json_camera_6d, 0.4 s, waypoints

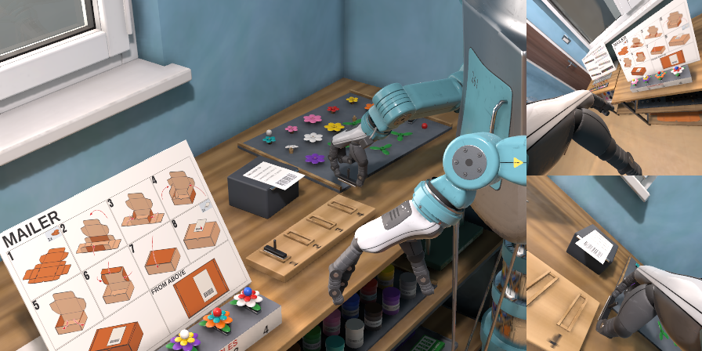R 184 1 1823, 3 87 49, -69 -34 64, 31, tips 15 14 124, 15 77 125, 6 44 66. L 157 149 1109, 4 88 48, 100 -4 -1, 96, tips 15 12 123, 21 -106 124, 4 -106 125. Base. Camera 971, -4 -87 -49
{"right": {"position": [0.184, 0.001, 1.823], "rotation": [-0.724, 0.360, -0.588, -0.689, -0.335, 0.643], "gripper": 0.031, "thumb": [0.015, 0.014, 0.124], "index": [0.015, 0.077, 0.125], "middle": [0.006, 0.044, 0.066]}, "left": {"position": [0.157, 0.149, 1.109], "rotation": [-0.011, -0.482, 0.876, 0.999, -0.039, -0.009], "gripper": 0.096, "thumb": [0.015, 0.012, 0.123], "index": [0.021, -0.106, 0.124], "middle": [0.004, -0.106, 0.125]}, "base": [0.000, 0.000, 0.000]}

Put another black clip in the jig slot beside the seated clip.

{"right": {"position": [0.106, 0.067, 1.726], "rotation": [-0.652, 0.396, -0.647, -0.757, -0.294, 0.584], "gripper": 0.017, "thumb": [0.015, 0.020, 0.123], "index": [0.015, 0.071, 0.124], "middle": [0.006, 0.044, 0.065]}, "left": {"position": [0.157, 0.150, 1.109], "rotation": [-0.011, -0.483, 0.875, 0.999, -0.039, -0.009], "gripper": 0.096, "thumb": [0.015, 0.012, 0.123], "index": [0.021, -0.106, 0.124], "middle": [0.004, -0.106, 0.125]}, "base": [0.000, 0.000, 0.000]}
